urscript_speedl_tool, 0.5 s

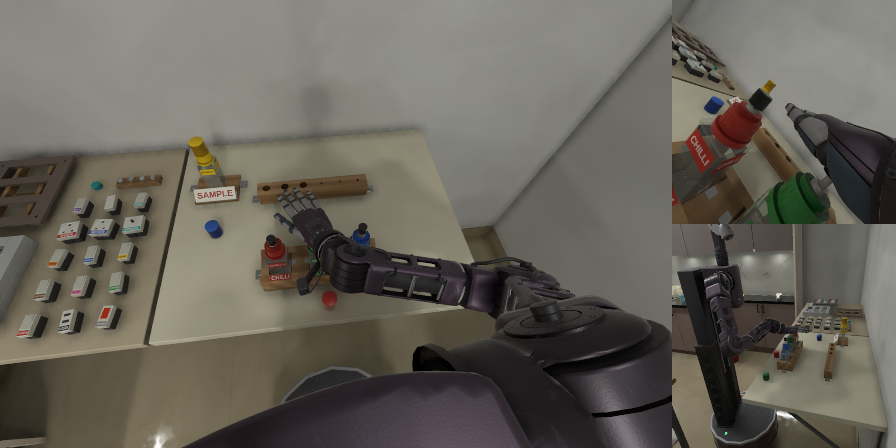R -77 542 326, -25 88 40, -47 -47 75, 25, tips 46 87 63, 23 122 80, 4 127 89, -15 122 82, -34 103 71. Base. Head -19 58. Camera 657, 0 84 54, 100 0 0

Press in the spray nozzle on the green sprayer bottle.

speedl(in_tool([-0.001, -0.003, 0.006, 0.00, 0.00, 0.00]), a=5)
rq_move(177)
set_thumb([0.000, 0.000, 0.000])
set_index([0.000, 0.000, 0.000])
set_middle([0.000, 0.000, 0.000])
set_ring([0.000, 0.000, 0.000])
set_little([0.000, 0.000, 0.000])
set_base([0.000, 0.000, 0.000])
set_head([0.00, 0.00])
